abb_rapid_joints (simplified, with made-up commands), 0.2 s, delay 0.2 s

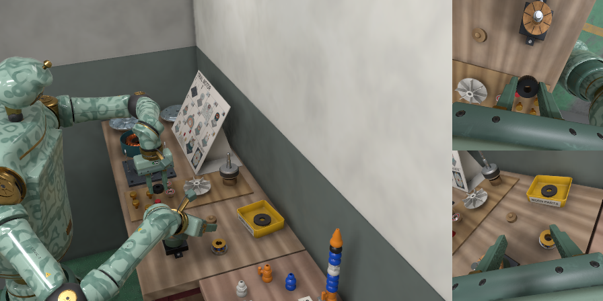R joints 57 43 -53 108 -131 57 -18, 573 -99 108, 48 64 -60, 80 -60 0, 76. L joints 94 19 -79 105 -138 125 149, 445 36 154, 2 1 -100, -96 -29 -2, 35. Torso joints 266. Camera 600 -1172 973, 5 86 -50, 100 -8 -4
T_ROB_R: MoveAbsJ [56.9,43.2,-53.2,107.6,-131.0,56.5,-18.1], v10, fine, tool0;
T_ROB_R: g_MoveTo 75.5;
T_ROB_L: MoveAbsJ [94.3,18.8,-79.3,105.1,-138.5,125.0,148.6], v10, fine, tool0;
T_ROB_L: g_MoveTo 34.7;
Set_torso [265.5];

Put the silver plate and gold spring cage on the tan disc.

T_ROB_R: MoveAbsJ [53.9,39.0,-53.6,96.8,-133.0,50.2,-19.2], v300, fine, tool0;
T_ROB_L: MoveAbsJ [94.3,18.8,-79.3,105.2,-138.4,125.0,148.6], v10, fine, tool0;
T_ROB_L: g_MoveTo 25.1;
